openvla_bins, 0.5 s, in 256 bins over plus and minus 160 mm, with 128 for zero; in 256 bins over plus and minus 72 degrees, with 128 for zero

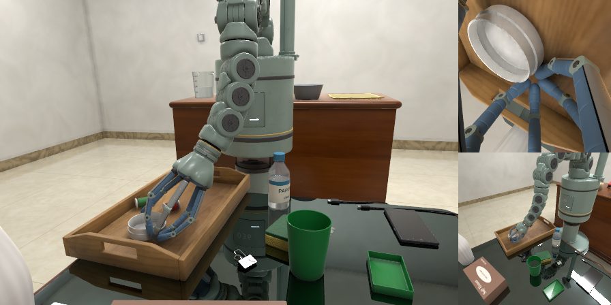R -158 177 643, -52 85 -9, 50 21 -84, 81, tips 0 -118 185, 10 -3 191, 6 9 192, -6 9 192, -10 -3 191. Camera 365, -3 -96 -27

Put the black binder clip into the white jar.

131 107 119 128 127 126 111 128 129 129 128 128 128 128 128 128 128 128 128 128 128 128
